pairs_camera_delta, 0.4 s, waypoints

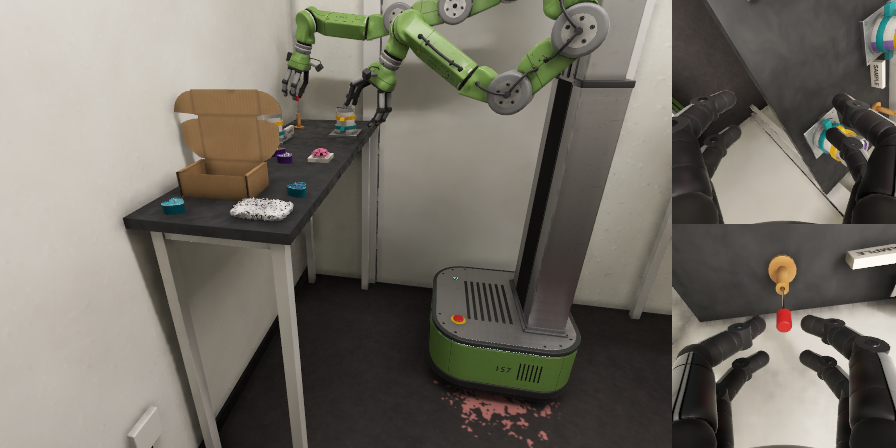R -161 -490 1470, -28 81 52, -36 41 -84, 30, tips 18 -23 147, 18 23 146, -18 23 147, -18 -23 147. L 80 -332 1158, -41 67 62, -63 -70 33, 85, tips 18 51 147, 18 -51 147, -18 -50 147, -18 50 147. Base. Camera 1115, -3 -90 -43

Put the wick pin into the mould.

R: position x=-2 y=+4 z=+3 rotation rx=-0.1 ry=+0.0 rz=-0.2 thumb thumb_x=+0 thumb_y=+0 thumb_z=+1 index index_x=+0 index_y=+1 index_z=+0 middle middle_x=+0 middle_y=+0 middle_z=+1 ring ring_x=+0 ring_y=+0 ring_z=+1 | L: position x=+0 y=+0 z=+0 grip=-1 thumb thumb_x=+0 thumb_y=+0 thumb_z=+0 index index_x=+0 index_y=+0 index_z=+0 middle middle_x=+0 middle_y=+0 middle_z=+0 ring ring_x=+0 ring_y=+0 ring_z=+0 | base forward=+0 left=+0 turn_left=+0.0
